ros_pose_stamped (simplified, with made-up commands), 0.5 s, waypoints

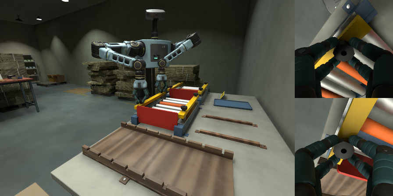R 342 -354 126, 0 0 -100, 66 75 0, 14, tips 19 -15 130, 19 15 130, -19 14 130, -19 -14 129. L 213 -64 125, 0 0 -100, 43 90 0, 16, tips 19 16 130, 19 -16 130, -19 -13 129, -19 15 130. Base. Camera 1033 -791 379, -78 55 -28, 58 81 -3
right_pose: {position: {x: 0.3424, y: -0.3537, z: 0.1258}, orientation: {x: 0.354, y: 0.935, z: 0.001, w: 0.000}}
right_gripper: {position: 0.0145}
right_thumb: {thumb_x: 0.0192, thumb_y: -0.0152, thumb_z: 0.1299}
right_index: {index_x: 0.0186, index_y: 0.0154, index_z: 0.1300}
right_middle: {middle_x: -0.0186, middle_y: 0.0141, middle_z: 0.1295}
right_ring: {ring_x: -0.0186, ring_y: -0.0141, ring_z: 0.1294}
left_pose: {position: {x: 0.2133, y: -0.0644, z: 0.1246}, orientation: {x: -0.218, y: -0.976, z: 0.000, w: 0.002}}
left_gripper: {position: 0.0156}
left_thumb: {thumb_x: 0.0188, thumb_y: 0.0157, thumb_z: 0.1296}
left_index: {index_x: 0.0186, index_y: -0.0162, index_z: 0.1303}
left_middle: {middle_x: -0.0186, middle_y: -0.0133, middle_z: 0.1293}
left_ring: {ring_x: -0.0186, ring_y: 0.0147, ring_z: 0.1297}
base: {forward: 0.0000, left: 0.0000, turn_left: 0.000}

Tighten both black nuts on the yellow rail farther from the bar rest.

right_pose: {position: {x: 0.3419, y: -0.3539, z: 0.1245}, orientation: {x: 0.365, y: 0.931, z: 0.001, w: -0.001}}
right_gripper: {position: 0.0312}
right_thumb: {thumb_x: 0.0185, thumb_y: -0.0236, thumb_z: 0.1311}
right_index: {index_x: 0.0186, index_y: 0.0240, index_z: 0.1306}
right_middle: {middle_x: -0.0186, middle_y: 0.0242, middle_z: 0.1308}
right_ring: {ring_x: -0.0186, ring_y: -0.0236, ring_z: 0.1312}
left_pose: {position: {x: 0.2135, y: -0.0649, z: 0.1225}, orientation: {x: -0.227, y: -0.974, z: 0.000, w: 0.003}}
left_gripper: {position: 0.0315}
left_thumb: {thumb_x: 0.0183, thumb_y: 0.0240, thumb_z: 0.1307}
left_index: {index_x: 0.0186, index_y: -0.0240, index_z: 0.1309}
left_middle: {middle_x: -0.0186, middle_y: -0.0237, middle_z: 0.1312}
left_ring: {ring_x: -0.0186, ring_y: 0.0243, ring_z: 0.1312}
base: {forward: -0.0004, left: 0.0004, turn_left: 0.000}
